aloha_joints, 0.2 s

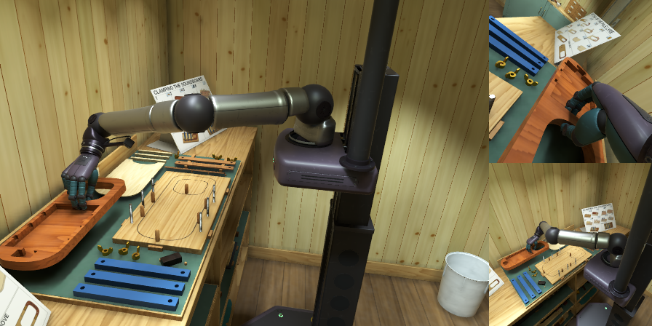R joints -32 90 -70 54 124 93 -114, 666 224 99, 1 21 -98, 3 98 21, 16, tips 15 31 124, 23 62 126, 7 62 126, -10 43 56, -22 42 51. Torso joints 839. Base. Camera 125 1067 647, 11 -91 -41, -99 -14 5
[-0.558, 1.567, -1.222, 0.947, 2.163, 1.618, -1.995, 0.16, 0.015, 0.031, 0.124, 0.023, 0.062, 0.126, 0.007, 0.062, 0.126, -0.010, 0.043, 0.056, -0.022, 0.042, 0.051, 0.839, 0.000, 0.000, 0.000]

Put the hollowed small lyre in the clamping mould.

[-0.626, 1.507, -1.251, 1.213, 2.166, 1.749, -2.131, 0.00, 0.020, 0.063, 0.110, 0.020, 0.043, 0.118, 0.005, 0.045, 0.117, -0.010, 0.043, 0.056, -0.021, 0.042, 0.051, 0.839, 0.000, 0.000, 0.000]
